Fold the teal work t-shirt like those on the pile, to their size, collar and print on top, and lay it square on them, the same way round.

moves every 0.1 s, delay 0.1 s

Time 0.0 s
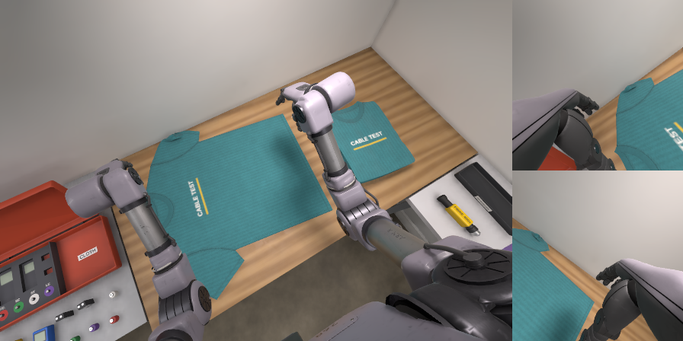C569 R527650357500600500452500588096t515488623i526605624m505606625r484606622l460602603e566645274 L403665306500600500548500412096t515512623i526395624m505394625r484394622l460398603e460642225

hold
B503498494
B510494479
B518490463
B522487455
B521488458
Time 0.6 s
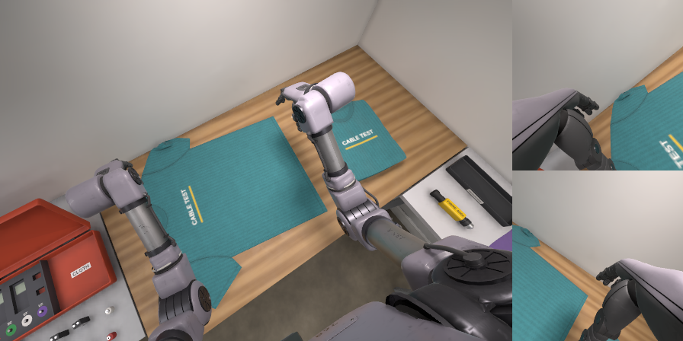C569 R531649356500600500452500588096t515488623i526605624m505606625r484606622l460602603e568644272 L406664305500600500548500412096t515512623i526395624m505394625r484394622l460398603e463642221

B513492472
hold
hold
hold
hold
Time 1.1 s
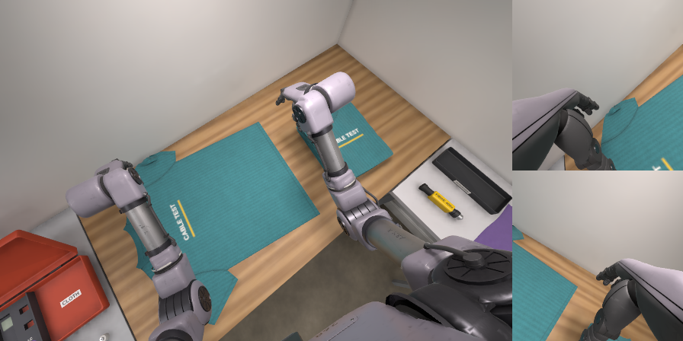C569 R533648356500600500452500588096t515488623i526605624m505606625r484606622l460602603e572643273 L409663305500600500548500412096t515512623i526395624m505394625r484394622l460398603e467640224

hold
hold
R497507502t500501500i500499500m500499500r500499500l500499501 L496505499t500499500i500501500m500501500r500501500l500501501
R495514504t500504501i500496501m500495500r500495500l501497502 L493510498t500496501i500504501m500505500r500505500l501503502
R493520504t500508501i499493501m500492500r501492500l501494503 L490514496t500492501i499507501m500508500r501508500l501506503
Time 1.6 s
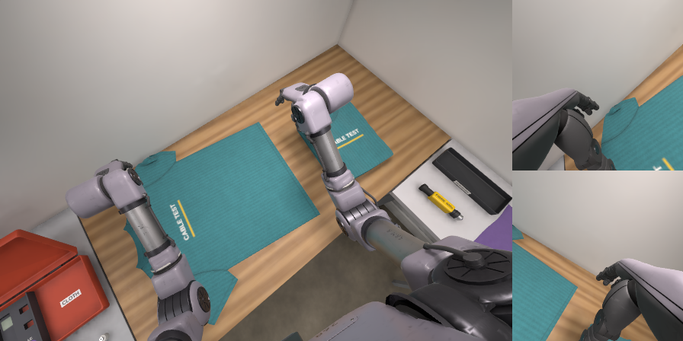C569 R532649357500600500452500588096t515489623i526604625m505606625r484605622l460601604e571643273 L408664305500600500548500412096t515511623i526396625m505394625r484394622l460399604e466641223

R492522505t500510501i499491501m500490500r501490500l502493504 L489516495t500490501i499509501m500510500r501510500l502507504
R491525506t500511500i499490500m500489500r501490500l502492503 L488517496t500489500i499510500m500511500r501510500l502508503
R490527507t500510500i499490500m500489500r501490500l502492503 L486519495t500490500i499510500m500511500r501511500l502508503
R490530508t500505500i500499500m500498500r500495500l501496501 L485522495t500494500i500502500m500502500r500505500l501504501
R489531509t500519500i499491500m500494500r500496500l501497501 L484523494t500481500i499509500m500506500r500504500l501504501
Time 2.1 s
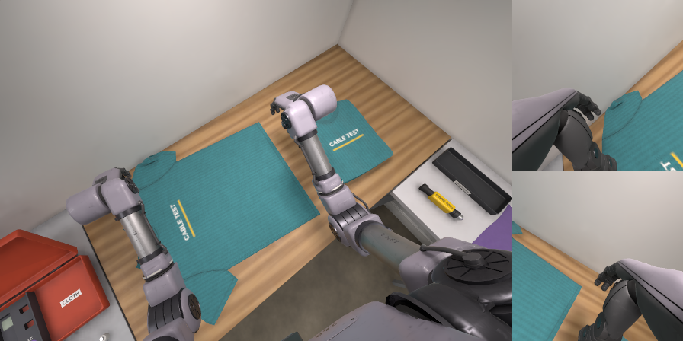C569 R528663360500600500452500588071t515504624i524590626m505590625r485590622l463590609e567644270 L402674303500600500548500412071t515496624i524410626m505410625r485410622l463410609e461642219

R488533509t500502500i500498500m500498500 L485523494t500498500i500502500m500502500
R488533508i500497500m500497500r500498500 L484524494t500501500i500499500m500501500r500502500
R488534508 L483524494t500507500i500499500m500501500
R488534509 L483524494m500501500
R488532509 L484523494
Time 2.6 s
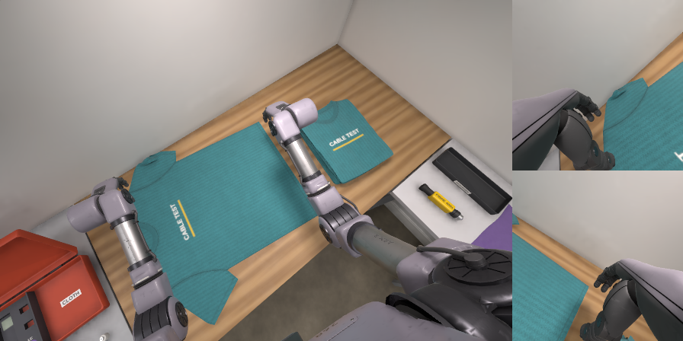C569 R522681365500600499452501588065t515507624i524587626m505587625r486587622l463588609e560644269 L393687299500600500548500412065t515492625i524412626m505413625r486413622l464413609e454643215

R489532508 L485523495
R490531507 L488522496
R491528507 L491522497
R495526504 L495521498
R499524501 L499520500
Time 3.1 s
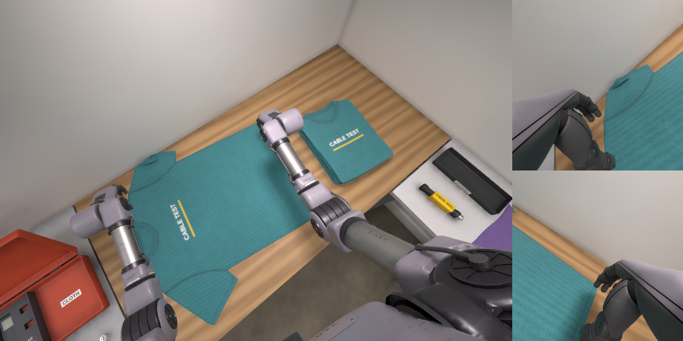C569 R516697369500600500452500588065t515507624i524587626m505587625r486587622l463588609e554642272 L386699297500600500548500412065t515493625i524413626m505413625r486413622l464413609e448642214

R501522499 L501518500
R500518500 L501514500
R500511500 L500508500
L500503500
hold
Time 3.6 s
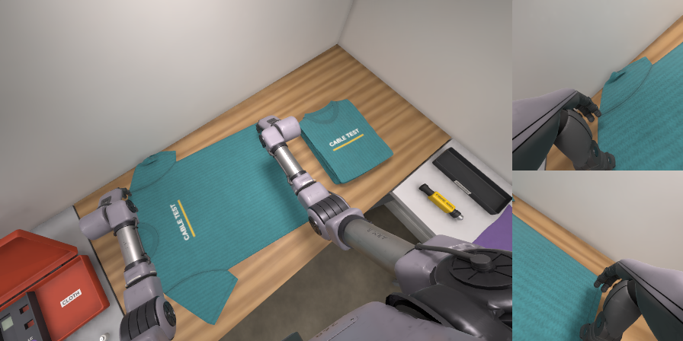C569 R516706369500600500452500588065t515507624i524587626m505587625r486587622l463588609e553641273 L386706297500600500548500412065t515493625i524413626m505413625r486413622l464413609e448641215

hold
R500504500 L500504500
R499508501 L500508501
R499511501 L500511501
R499512501 L500512502
R500514501500499500500 L500513501500499500500
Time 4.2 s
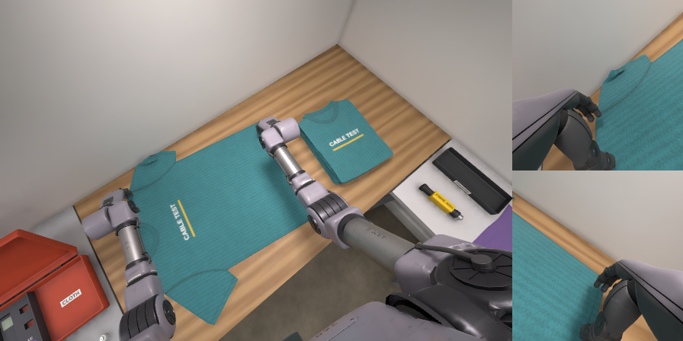C569 R516709369500600500452500588065t515507624i524587626m505587625r486587622l463588609e552640275 L386709297500600500548500412065t515493625i524413626m505413625r486413622l464413609e447641216

R500513501 L500513501
R500511501 L500512501
R499509500 L500509501
R499505500 L500505500
hold
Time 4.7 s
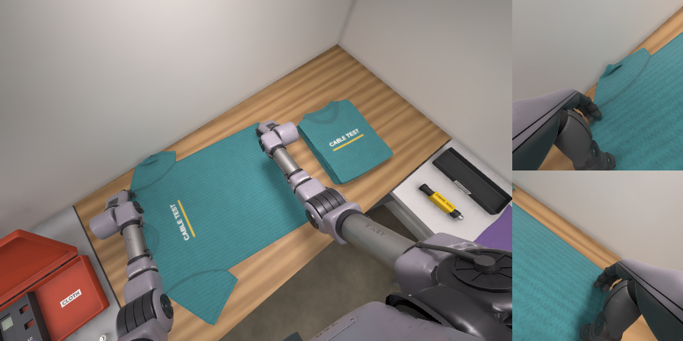C569 R516716370500600500451500587065t515507624i524587626m505587625r486587622l463588609e550639277 L386716298500600500549500413065t515493625i524413626m505413625r486413622l464413609e446639219

hold
hold
R500501500 L500501500
R500503500 L500502500
R500503500 L500503500
R500503500 L500504500
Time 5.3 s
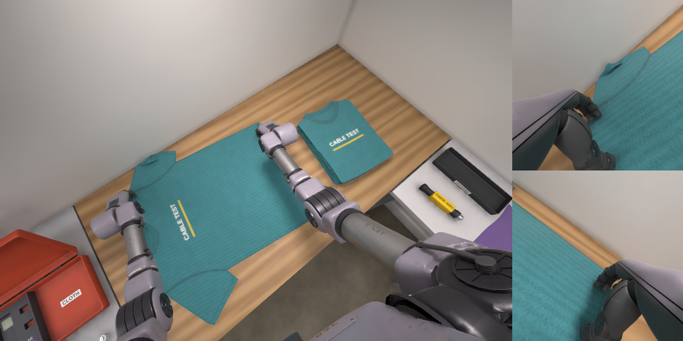C569 R516717370500600500451500587065t515507624i524587626m505587625r486587622l463588609e550638278 L386717298500600500549500413065t515493625i524413626m505413625r486413622l464413609e446639220

R500503500 L500503500
R500503500 L500503500
R500503500 L501504500
R500504499 L501504500
R501504499i500500499 L501504499m500499500
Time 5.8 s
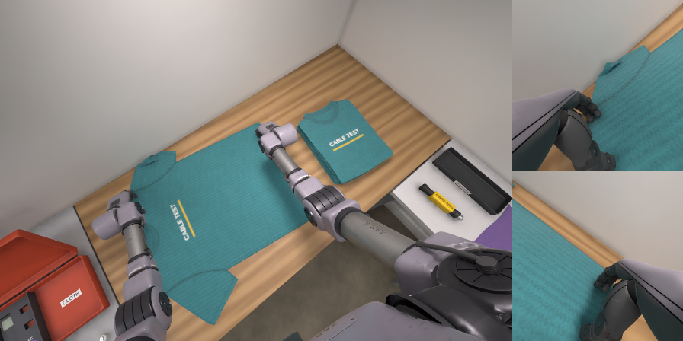C569 R515718370500600500451500587065t515506624i524586626m505587625r486587622l463588609e550638279 L386718298500600500549500413065t515494625i524414626m505414625r486413622l464413609e446638221

Rt500501500i500501499 Li500499499
hold
Rt500502500 L501503498t500498500i500498500m500498501
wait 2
R501503498m500502501 Lt500498500m500498501
Rt500503501i500501501
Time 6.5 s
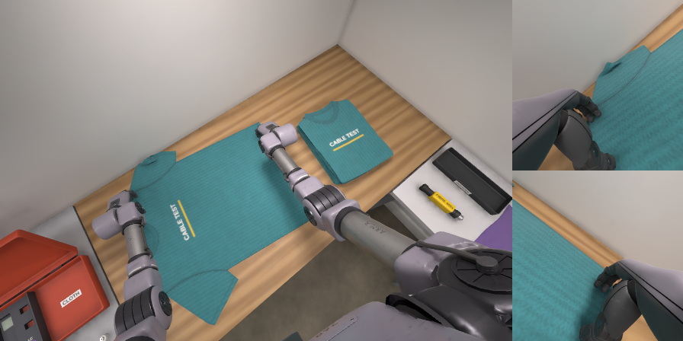C569 R515718370500600500451500587066t515506624i524587625m505586625r486587622l463588609e549637279 L386718298500600500549501413065t515494624i524413625m505414625r486413622l464413609e446638221

Ri500498501m500500501r500499500l500498500 Li500501500m500500501r500501500l500502500
Rt500506500i499494500m500495500r500495500l501495500 Lt500495500i500505500m500505500r500505500l501505500
Rt500503500i500496500l501495500 Ll501505500
Rt500503500i500496500m500495500r500495500l501495500 Lt500495500i500505500m500505500r500505500l501505500
Rt500504500i500495500m500495500r500495500l501495500 Lt500495500i500505500m500505500r500505500l501505500
Rm500495500r500495500l501495500 Li500505500m500505500r500505500l501505500
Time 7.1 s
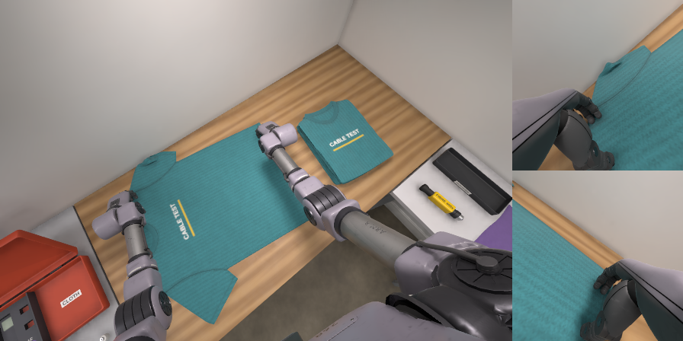C569 R515718370500600500451500587058t515508625i524582626m505581625r486582622l465581609e549637279 L386718299500600501549501413058t515491624i524418625m505418625r486418622l465420609e446638221

Ri500495500m500495500r500495500l501495500 Lt500495500i500505500m500505500r500505500l501505500
Rt500504500i500495500m500495500r500495500l501495500 Lt500495500i500505500m500505500r500505500l501505500
Rt500505500i500495500m500495500r500495500l501495500 Lt500495500i500505500m500505500r500505500l501505500
Rt500505500i500495500m500495500r500495500l501495500 L502504498t500495500i500505500m500505500r500505500l501505500
R502504498t500505500i500495500m500496500r500495500l501495500 Lt500495500i500505500m500505500r500505500l501505500
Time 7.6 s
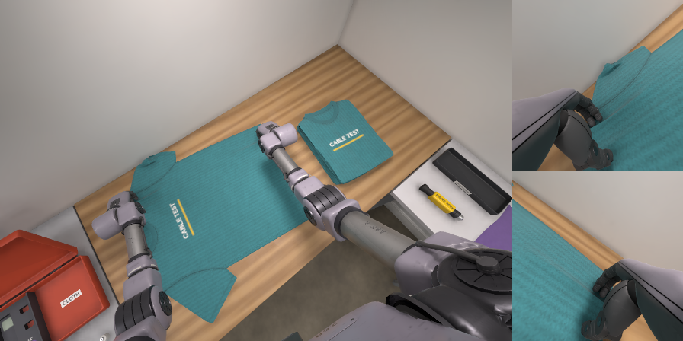C569 R515718370500600500451500587048t515512625i523575625m505574625r487574622l467573609e549637279 L386718299500600500549500413046t515486624i523424625m505426625r487426622l467428609e446638221

Rt500506500i500495500m500496500r500495500l501495500 Lt500495500i500505500m500505500r500505500l501505500
Rt500506500i500495500m500496500r500495500l501495500 L501504497t500494500i500505500m500505500r500505500l501505500
R502504497t500506500i499495500m500496501r500495500l501495500 Lt501494500i500505500m500505500r500505500l501505500
Rt500507500i499495500m500496501r500495500l501495500 Lt501494500i500505500m500505500r500505500l501505500
Rt500507500i499494500m500495500r500495500l501495500 Lt500494500i500505500m500505500r500505500l501505500
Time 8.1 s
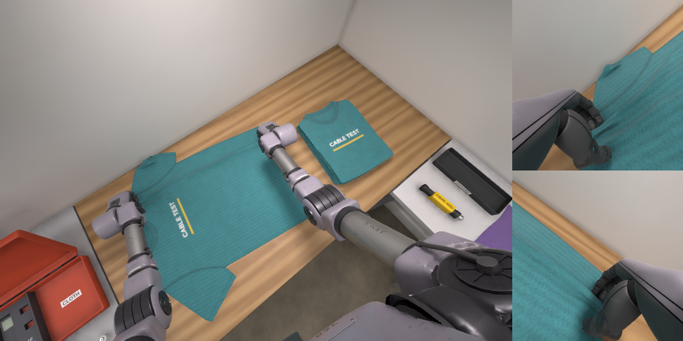C569 R515718370500600500451500587037t515516625i522568626m505568625r488566622l468565609e549637279 L386718299500600500549500413034t515481625i522431625m505433625r488434622l468436609e446638221

Rt500507500i499494500m500494500r500495500l501495500 Lt500493500i500505500m500505500r500505500l501505500
Rt500507500i499494500m500495500r500495500l501495500 Lt500493500i499505500m500505500r500505500l501505500
Rt500508500i499494500m500495500r500495500l501495500 Lt500492500i499505500m500505500r500505500l501505500
R502503497t500508500i499494500m500495500r500495500l501495500 L502504497t500492500i499506500m500505500r500505500l501505500
Rt500509500i499493500m500495500r500494500l501494500 Lt500492499i499506500m500505500r500505500l501505500
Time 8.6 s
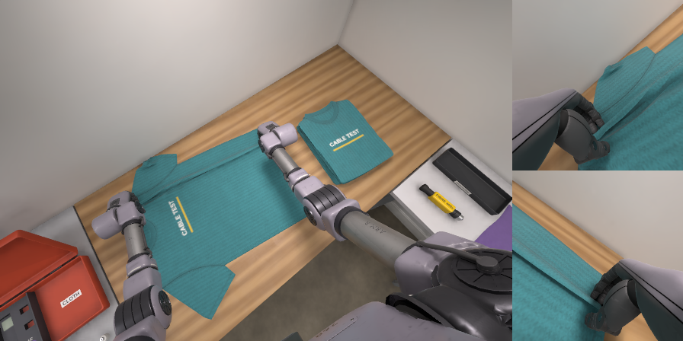C569 R515718370500600500451500587021t515524625i522560626m505560625r488558622l470557609e549637279 L386718299500600500549500413020t514474625i522437626m505440625r488442622l470444609e446638221

Rt500509499i499493499m500495500r501494500l501494500 Lt501492499i499506500m500505500r500506500l501505500
R501504498t500509499i499493499m500495500r501494500l501494500 Lt501492500i499507500m500505500r501506500l501506500
Rt500508499i499493499m500495500r501494500 Li499507500m500505500r501506500
Rt501507500m500495500r500495500 Lt500493500i499508499m500506500r500505499
Rt501507500i500495499m500494500 Lt500496499i499509498m500506499
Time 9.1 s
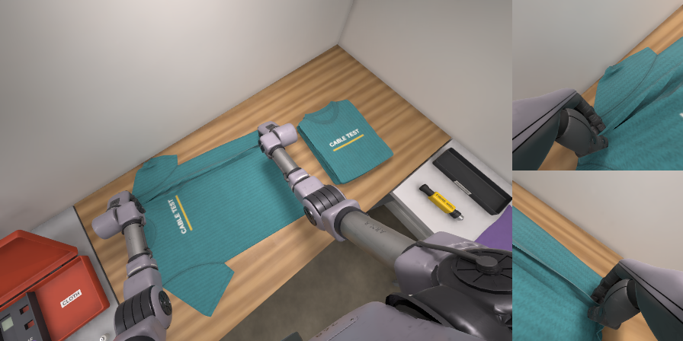C569 R515718370500600500451500587004t514533625i521551626m505552626r489549622l472549610e549637279 L386718299500600501549501413006t515467626i521445627m505446626r489450622l472451610e446638221

Rt501509498i500495499m500498499 Lt500493498i500505498m500502499
Rt503525490i499486494m500493496 L502504496t502479493i499511496m500505497r500501500
Rt505539482i498479490m500489494 Lt504465486i499517493m500509495
Rt506543477i498476487m500487493 Lt506456477i498524488m500512493
Rt506542478i498476488 L501504498
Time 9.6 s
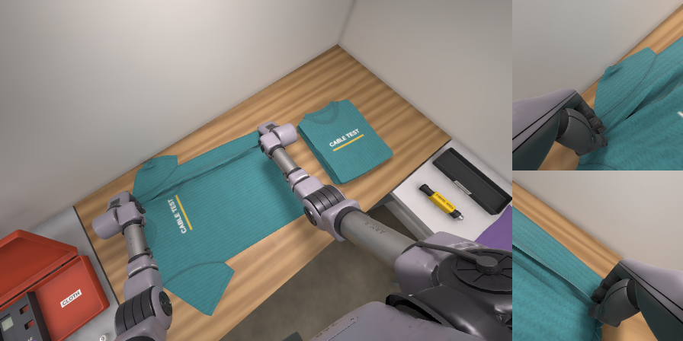C569 R515718370500600500451500587000t514535625i521550625m505551626r489547622l472549610e549637279 L386718299500600500549500413002t515465625i521449626m505448626r489452622l472452610e446638221

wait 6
L501503498
hold
hold
hold
L501504498
hold
hold
L501503497
hold
hold
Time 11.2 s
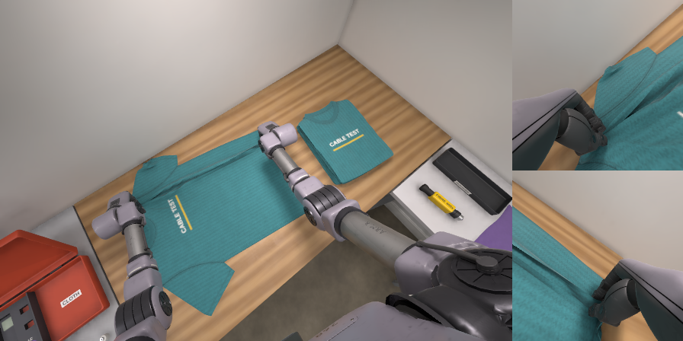C569 R515718370500600500451500587000t514536625i521549625m505551626r489547622l472549610e549637279 L386718299500600500549500413001t515464625i521449626m505448626r489452622l472452610e446638221

L501504498
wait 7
L501503498
hold
hold
hold
R504499495 L502499495
R506495491 L504495491
R507490489 L506490488
R507486490 L506486489
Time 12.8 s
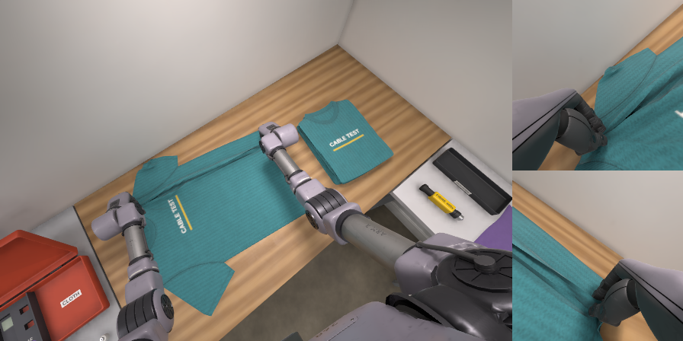C569 R516717368500600500451500587000t514536625i521549625m505551626r489547622l472549610e551639276 L387717297500600500549500413001t515464625i521449626m505448626r489452622l472452610e447640218

R507483489 L506483489
R508482487 L506483487
R508483487 L506483486
R508483488 L506483487
R507484489 L506484488
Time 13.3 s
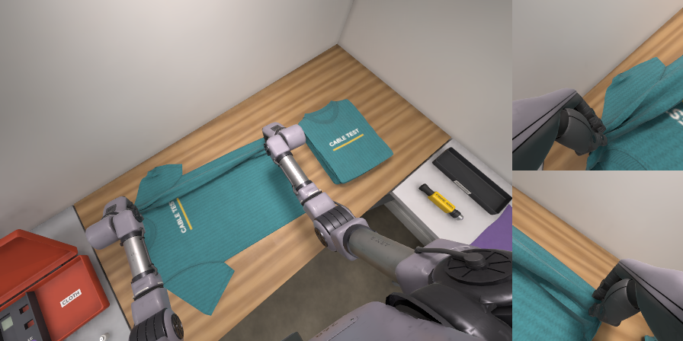C569 R520708362500600500451500587000t514536625i521549625m505551626r489547622l472549610e558645266 L390708290500600500549500413001t515464625i521449626m505448626r489452622l472452610e452645207

R506485490 L506485489
R505488491 L505487491
R505490493 L504490493
R503494496 L502495496
hold
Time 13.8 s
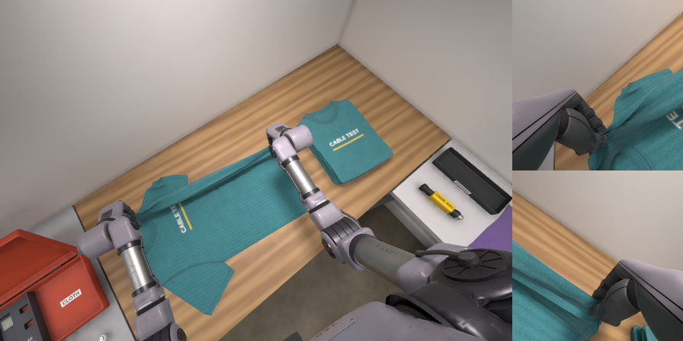C569 R523700357500600500451500587000t514536625i521549625m505551626r489547622l472549610e562647260 L393700285500600500549500413001t515464625i521449626m505448626r489452622l472452610e455648200

hold
L500500500
hold
hold
hold
hold
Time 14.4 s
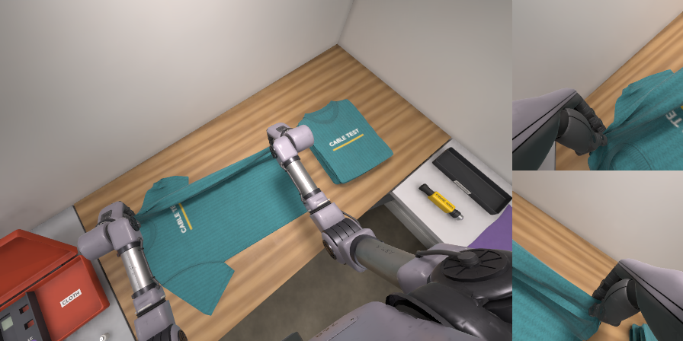C569 R524700356500600500451500587000t514536625i521549625m505551626r489547622l472549610e562648260 L394700284500600500549500413001t515464625i521449626m505448626r489452622l472452610e455648200

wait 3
R502495497 L502495496
R504490492499500499500 L504489492499500500500
R506486489 L505486489498500499500
R507484488498500499500 L506485488
R508483487 L507483487498500499500
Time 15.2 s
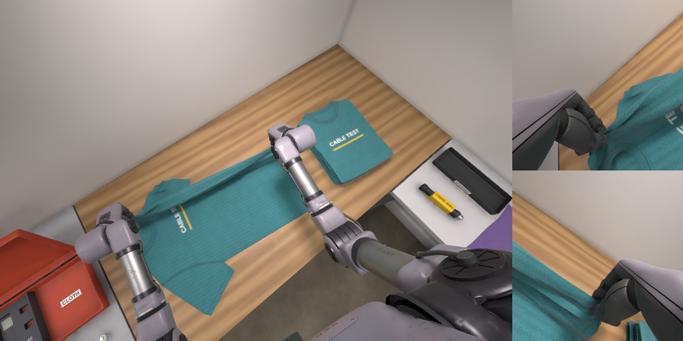C569 R525696354501600499451501587000t514536625i521549625m505551626r489547622l472549610e564648257 L395696281501600499549499413001t515464625i521449626m505448626r489452622l472452610e456648197

R509481486498500499500 L508482485
R509480484497500499500 L508479484498500499500
R509478484497500499500 L509478483497500498500
R511477483498500498500 L509476483497500498500
R511476483498500498500 L510476481497500498500
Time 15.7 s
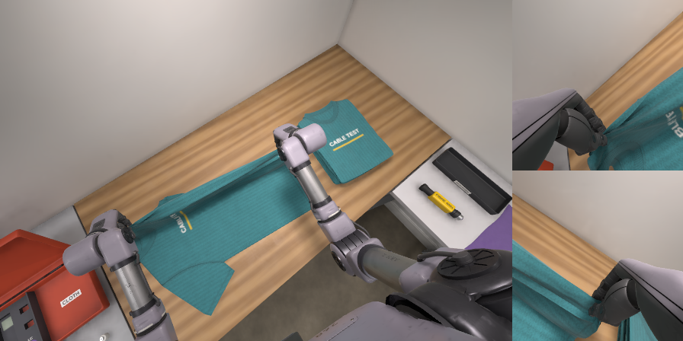C569 R530686345502600495451505587000t514536625i521549625m505551626r489547622l472549610e568650252 L400685273502600496549495413001t515464625i521449626m505448626r489452622l472452610e458650191

R511476482497500499500 L510476481497501498500
R511475482497500499500 L510476481497501498500
R511474481497500498500 L510475481497500499500
R511475481497500498500 L510474481497500499500
R511475482497500498500 L510475481497500498500
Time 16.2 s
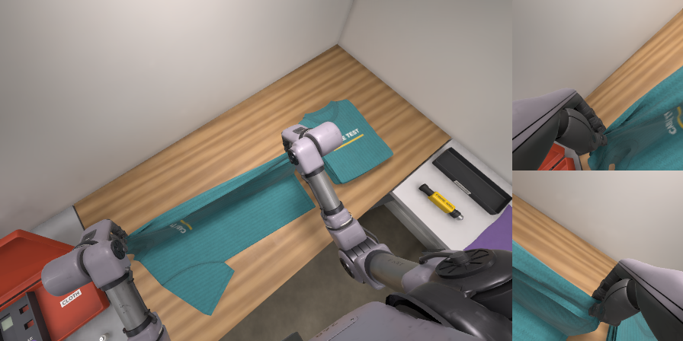C569 R535672335505600491452510587000t514536625i521549625m505551626r489547622l472549610e573650249 L405672263505599491549490413001t515464625i521449626m505448626r489452622l472452610e458650185

R511476482497500498500 L510476482497500498500
R510476482497499499500 L509476482497500498500
R510477484497499499500 L509477483
R510478484497500499500 L509478484498500498500
R509481486497500499500 L508481485497500498500
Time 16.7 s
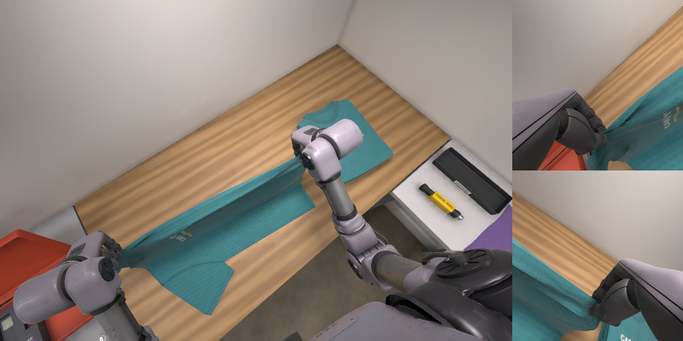C569 R541659325507599487452515586000t514536625i521549625m505551626r489547622l472549610e578650248 L411659253507599487548485414001t515464625i521449626m505448626r489452622l472452610e456650180

R508482487498500499500 L506482486
R507483488498500498500 L506483488498500499500t506459478
R506486489 L505486489498500499500
R505488492498500499500 L504488492
R503493496 L503493495
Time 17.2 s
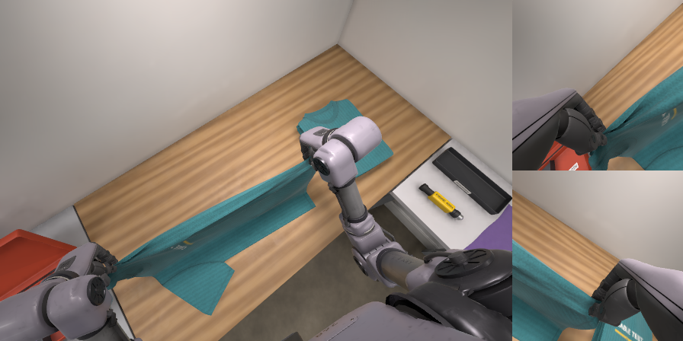C569 R545650318509598484452519586000t514536625i521549625m505551626r489547622l472549610e582649250 L415650245509598483548481414000t515464625i521449626m505448626r489452622l472452610e451648177

hold
hold
hold
hold
hold
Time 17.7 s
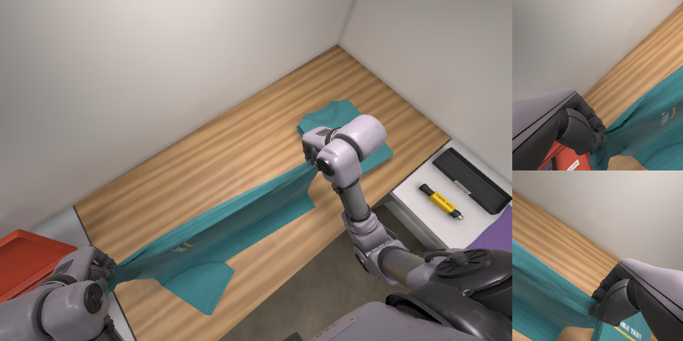C569 R546648317510598483452520586000t514536625i521549625m505551626r489547622l472549610e583649252 L415648244509598483548481414000t515464625i521449626m505448626r489452622l472452610e450648177

hold
hold
hold
hold
hold
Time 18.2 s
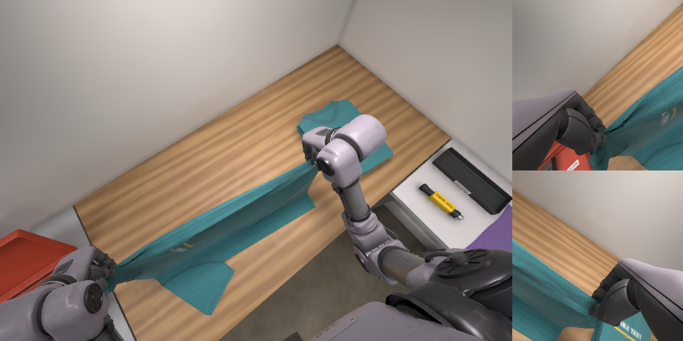C569 R546648317510598483452520586000t514536625i521549625m505551626r489547622l472549610e583649252 L415648244509598483548481414000t515464625i521449626m505448626r489452622l472452610e450648177

hold
hold
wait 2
R499504502 L499504502
R499509503 L498509504
R498511504 L497511504
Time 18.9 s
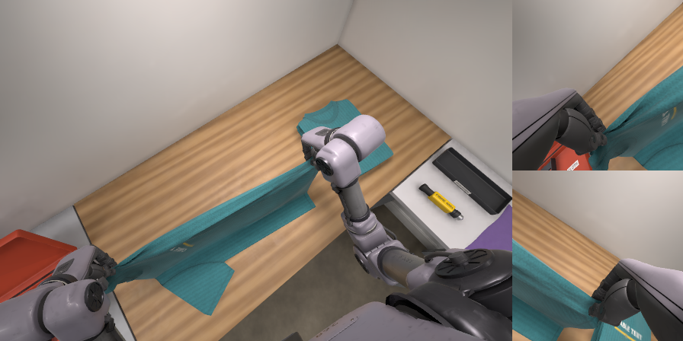C569 R546649317510598482452520586000t514536625i521549625m505551626r489547622l472549610e582649251 L415649245510598483548481414000t515464625i521449626m505448626r489452622l472452610e451648177

R498512505 L497512504
R497513505 L497512505
R497513506 L497514506
R497514506 L497515506
R497515506 L496515506
